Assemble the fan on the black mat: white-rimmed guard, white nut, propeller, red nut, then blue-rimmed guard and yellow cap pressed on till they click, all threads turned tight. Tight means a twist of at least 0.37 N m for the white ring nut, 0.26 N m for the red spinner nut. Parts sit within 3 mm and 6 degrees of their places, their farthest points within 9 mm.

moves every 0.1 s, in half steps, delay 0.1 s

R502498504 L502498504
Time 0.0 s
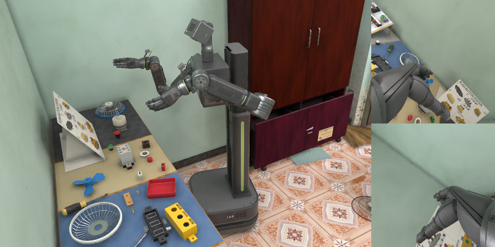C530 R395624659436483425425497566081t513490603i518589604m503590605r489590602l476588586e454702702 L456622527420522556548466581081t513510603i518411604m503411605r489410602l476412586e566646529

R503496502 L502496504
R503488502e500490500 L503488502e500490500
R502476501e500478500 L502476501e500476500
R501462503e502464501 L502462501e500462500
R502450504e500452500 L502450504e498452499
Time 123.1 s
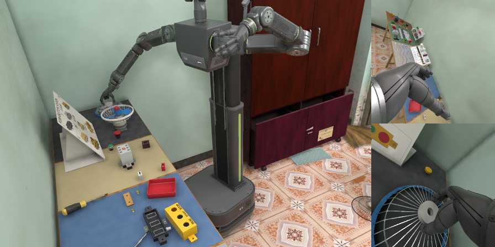C530 R349708708500600500401500486054t512506604i520572605m505573605r492534555l482533550e425616733 L520570509403522506498466594081t513510603i518411604m503411605r489410602l476412586e613593568

Rt500505500i500494500m500495500
Rt500500501i500499500m500495500
Rt500502500m500499500
Rt501516499i499493500m500494499r500500499l500500499
Rt502531493i499486498m500488497r500500497l500500498
Rt503539489i498481497m499482495
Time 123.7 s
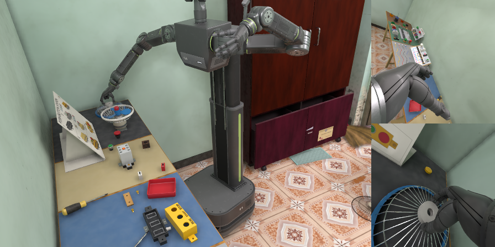C530 R349708708500600500401500486048t512508605i520569605m505569605r492534555l482533550e425616733 L520570509403522506498466594081t513510603i518411604m503411605r489410602l476412586e613593568

Rl501500498
Rt504537488i498479496m499480494r500500498l501501498
Rt504537488r500500498
Rr500500498l500500498
hold
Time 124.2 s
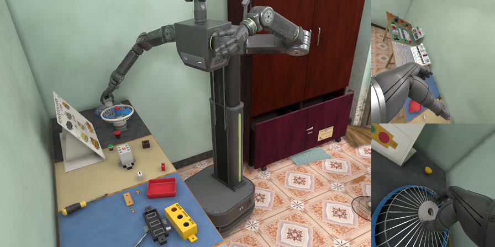C530 R349708708500600500401500486045t512511605i520568605m504569605r492534551l482534546e425616733 L520570509403522506498466594081t513510603i518411604m503411605r489410602l476412586e613593568

Rr500500498l500500498
R502496501
R503488499
R502468497r500501498l500501498
R505444492502496501500
R512420481500490500500
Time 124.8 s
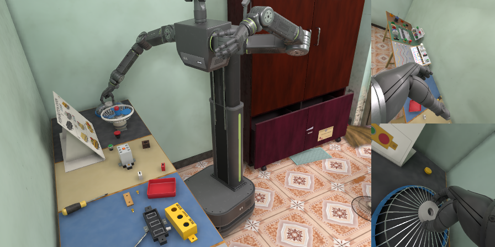C530 R349706708500600500401500486045t512511605i520568605m504569605r492534549l482534544e425614734 L520570509403522506498466594081t513510603i518411604m503411605r489410602l476412586e613593568

R518400471500484500500
R523386460500480500500r499501500
R528382449500478500500
R533390436501476498500
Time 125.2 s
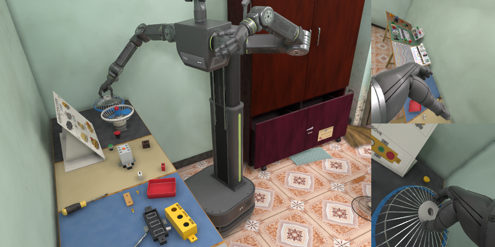C530 R351691704500600500402500479044t512511605i520568605m504569605r492535547l482535543e425601737 L520570509403522506498466594081t513510603i518411604m503411605r489410602l476412586e613593568

R540402421499476497500
R549420408498474499500
R554436397498474499500
R559452388498474499500
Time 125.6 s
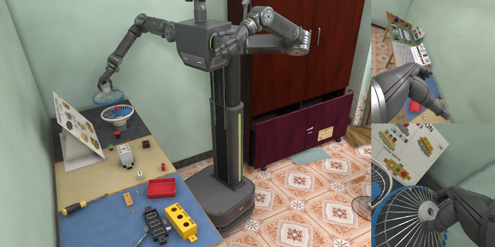C530 R357675692500600501406500466044t512511605i520568605m504569605r491535547l482535543e426587738 L520570509403522506498466594081t513510603i518411604m503411605r489410602l476412586e613593568

R559464384498474499500
R562476380498474499500
R561486378500474500500
R561494382500476500500
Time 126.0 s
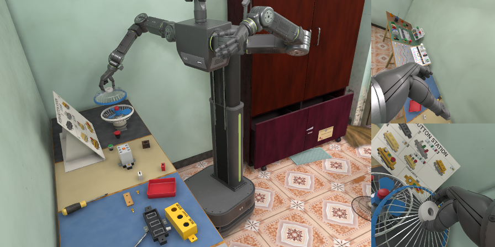C530 R366668673500600501412500453044t512511605i520568605m504569605r491535547l482535543e426589737 L520570509403522506498466594081t513510603i518411604m503411605r489410602l476412586e613593568

R555500391500478500500
R546502409498482499500
R534500432497486501500
R524500458
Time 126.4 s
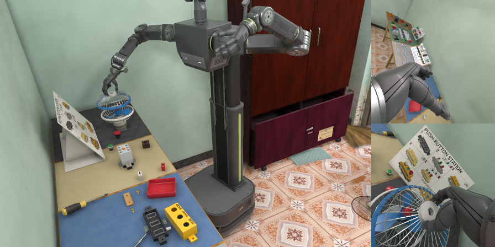C530 R376668654500600501419501442044t512511605i520568605m504569605r491535547l482535543e423604735 L520570509403522506498466594081t513510603i518411604m503411605r489410602l476412586e613593568

R513500480
R506500494500498500500
hold
hold
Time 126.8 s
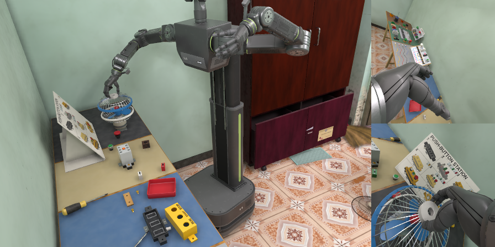C530 R378668648500600500421500439044t512511605i520568605m504569605r491535547l482535543e422610733 L520570509403522506498466594081t513510603i518411604m503411605r489410602l476412586e613593568

hold
R502512501
R502530501498500499500
R502550501e500518496
R502560504
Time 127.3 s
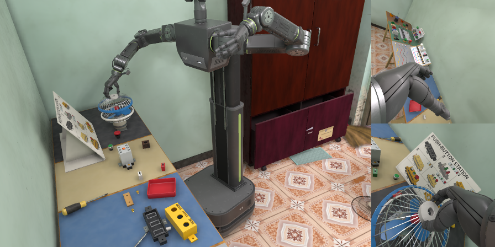C530 R378670648500600500421500438044t512511605i520568605m504569605r491535547l482535543e422611732 L520570509403522506498466594081t513510603i518411604m503411605r489410602l476412586e613593568

R502554501
R503544502t502537488i498478496r500501499
R502530501
R502518501
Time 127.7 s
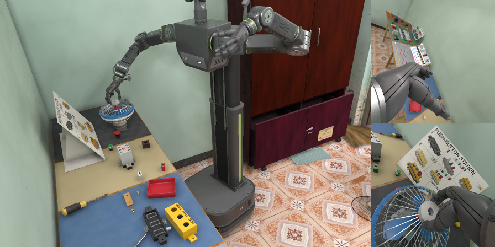C530 R378679649501600500421500438044t512511605i520568605m504569605r491536547l482535543e422615731 L520570509403522506498466594081t513510603i518411604m503411605r489410602l476412586e613593568

R502508501
R502504501
hold
Rt505537487m501480494
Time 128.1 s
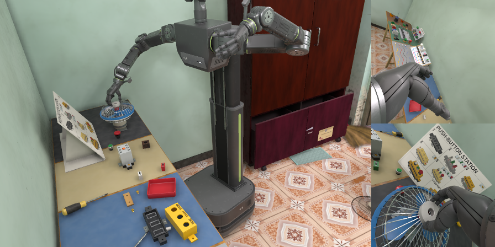C530 R379682649500600500421500438044t510511605i520568605m504569605r491536547l482535543e423616731 L520570509403522506498466594081t513510603i518411604m503411605r489410602l476412586e613593568

hold
hold
R502502501t507543484i497476494m499477493
R502506501t507544483i497475494
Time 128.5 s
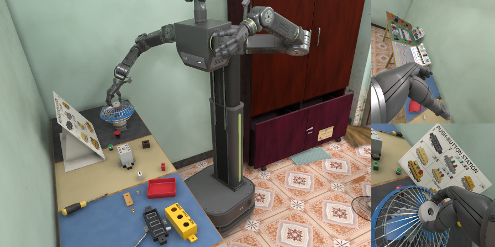C530 R378682649500600500421500438044t510511604i521567605m506569605r491536547l482535543e423616731 L520570509403522506498466594081t513510603i518411604m503411605r489410602l476412586e613593568

R502510501t507545482
R501514503
R501520503t507545482
R501526503
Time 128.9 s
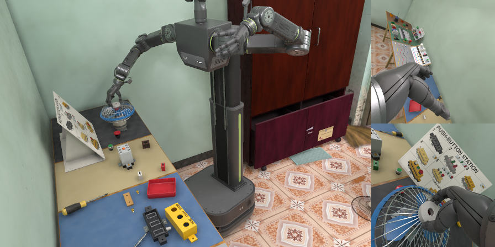C530 R378683648500600499421499438044t511511604i521567605m506568605r491536547l482535543e423617731 L521570509403522506498466594081t513510603i518411604m503411605r489410602l476412586e613593568

R501530503
R501532503
hold
R501530503500500496500
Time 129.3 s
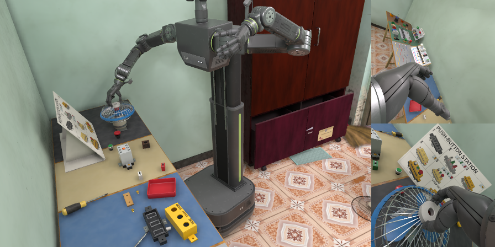C530 R378683648499600499421498438044t511511604i521567605m506568605r491536547l482535543e423618730 L522570509402521506498466594081t513510603i518411604m503411605r489410602l476412586e613593568

hold
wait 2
R501514503
R501500503
R501494503
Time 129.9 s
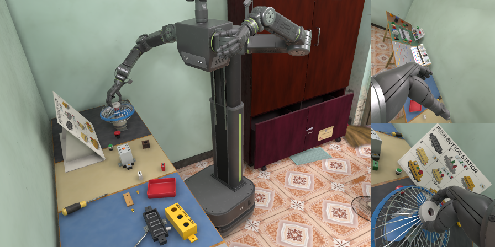C530 R378683648499600499421498438044t511511604i521567605m506568605r491536547l482535543e423618730 L522570509402521506498466594081t513510603i518411604m503411605r489410602l476412586e613593568

R501492503
hold
R503492502
hold
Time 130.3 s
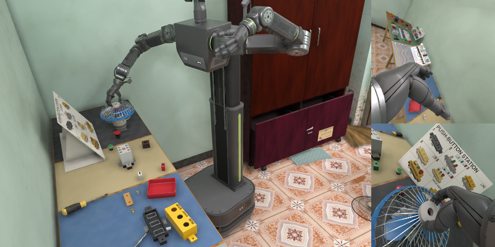C530 R378683649501600499421500438044t512511604i521567606m506568605r491536547l482535543e423617731 L520570509403522506498466594081t513510603i518411604m503411605r489410602l476412586e613593568

hold
R502494501502500501500t504535490i497482497m499482495
R503496499t501513499i499494500m500494499
Rt500499500i500501500m500501500
Rt500499500i500501500m500501500
Rt500499500i500502500m500502500
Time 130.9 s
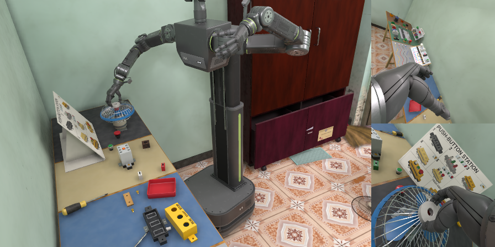C530 R378683648500600500421500438047t511509605i521568606m506569606r491536547l482535543e423617731 L520570509403522506498466594081t513510603i518411604m503411605r489410602l476412586e613593568

Rt500499500i500502500m500502500
Rt501495499i500505499m500505499r500499501l500500501
Rt501492499i499508499m500509499
Rt501494500i499505500m499506500r500498505l500499503
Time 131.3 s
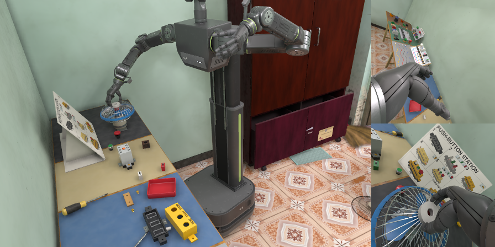C530 R379682648500600500421500438052t511507604i521571606m506572606r491536547l482535543e423617731 L520570509403522506498466594081t513510603i518411604m503411605r489410602l476412586e613593568

Rt501498500i499501500m499502500r500499504l501497504
R501498503t500499500i500501500m499500500l501498505
R501492503m500499500r500501503l500500503
R502482501i500501500r500501503l500500502
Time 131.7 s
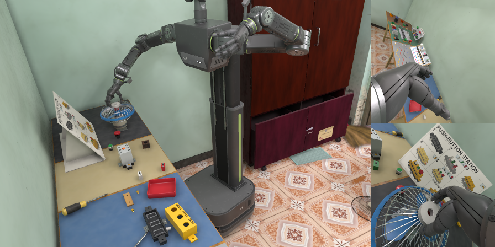C530 R378682648500600500421500438063t513502604i520576605m505578605r491534551l482532547e423617731 L520570509403522506498466594081t513510603i518411604m503411605r489410602l476412586e613593568

R502468501
R502462501l500500501
R501462503r500499501l500500501
R501472503t500500501
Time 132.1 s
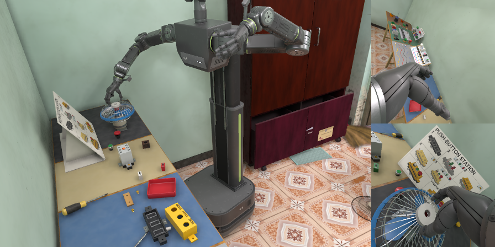C530 R379678648500600500421500438064t512501604i520577605m505578605r491535554l482533549e422614731 L520570509403522506498466594081t513510603i518411604m503411605r489410602l476412586e613593568

Rl501500501
R502494501r500499501
hold
hold
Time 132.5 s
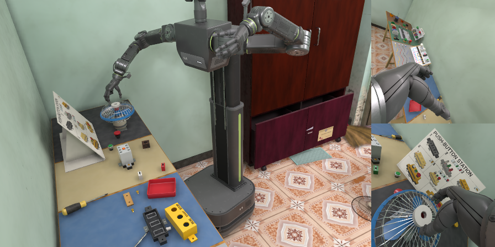C530 R379675649500600500421500438064t512501605i520577605m505578605r492534555l482533550e422612732 L521570509403522506498466594081t513510603i518411604m503411605r489410602l476412586e613593568

B503497500
B512489500
B523478500
R489506502500500500500 B533470500
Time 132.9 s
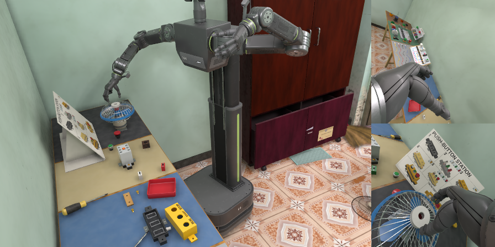C530 R376674649499600500421500438064t512501605i520577605m505578605r492533556l482533550e419612732 L519570509402521506499466594081t513510603i518411604m503411605r489410602l476412586e610593568

B538465500
B538465500
B532470501
B522480501
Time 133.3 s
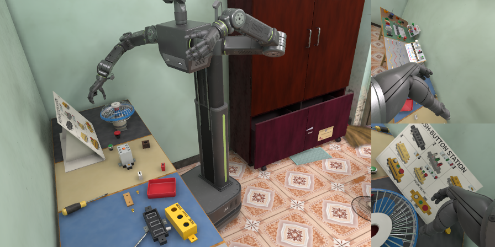C530 R351676651500600500421500438064t512501605i520577605m505578605r492533556l482533550e399612734 L492570511403522506498466594081t513510603i518411604m503411605r489410602l476412586e589593570

B509491500
hold
hold
hold
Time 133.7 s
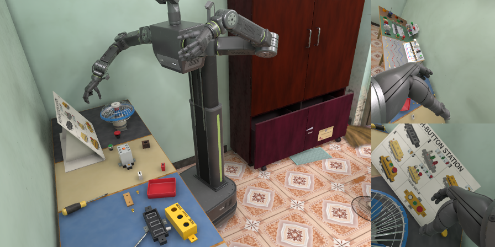C530 R348674651499600500421500438064t512501605i520577605m505578605r492533556l482533550e391612735 L490569512402521506498466594081t513510603i518411604m503411605r489410602l476412586e582594572

hold
hold
hold
hold
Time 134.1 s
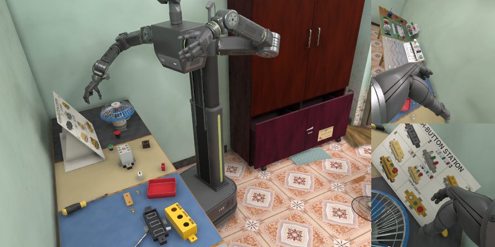C530 R347675651500600500421500438064t512501605i520577605m505578605r492533556l482533550e391612734 L489570511403522506498466594081t513510603i518411604m503411605r489410602l476412586e582593571

hold
hold
hold
hold
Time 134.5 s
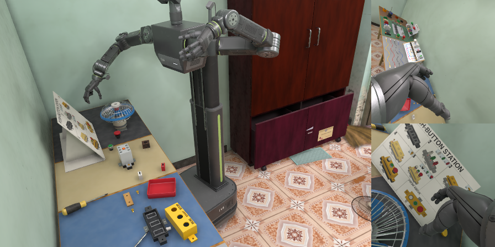C530 R348675651500600500421500438064t512501605i520577605m505578605r492533556l482533550e391612734 L490570512403521506498466594081t513510603i518411604m503411605r489410602l476412586e582593571

R495490504i500497500m500498500
R490474508500502500500t500503500i500495500m500495500
R481448514500504500500i500495500m500495500
R471424520500506500500m500495500
